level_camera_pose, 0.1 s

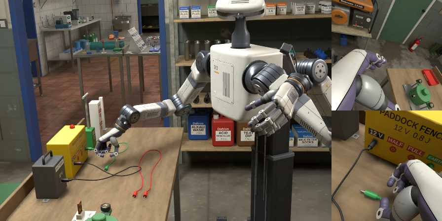R -294 739 1752, -1 93 -38, -100 0 4, 13, tips 17 27 107, 17 67 108, 7 43 74, -10 40 66, -22 40 59. L 217 356 1099, -84 52 13, 8 -11 99, 96, tips 15 12 123, 21 -106 124, 4 -106 125, -13 -107 122, -28 -104 102. Base. Camera 782, -1 29 96, 100 4 0
R427685688499593462400500504013t500500500i500500500m500500500r500500500l500500500 L554589525416552513508489599096t500500500i500500500m500500500r500500500l500500500 B500500500

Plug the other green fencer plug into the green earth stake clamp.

R426689682499593462400500505013r500500499
